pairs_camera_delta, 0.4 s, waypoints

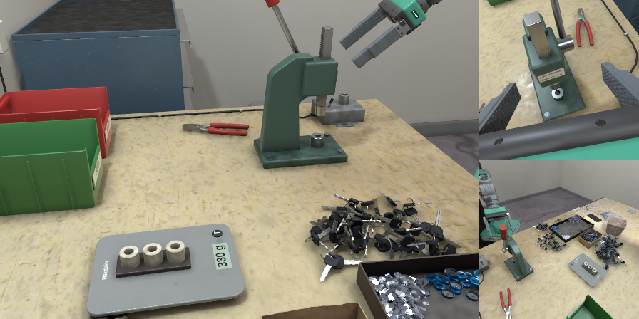R 241 -232 916, -73 58 36, 0 -53 85, 110. Camera 471, 0 -88 -48

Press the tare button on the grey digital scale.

position x=+5 y=+2 z=-13 rotation rx=+2.5 ry=-1.9 rz=-2.7 grip=-40
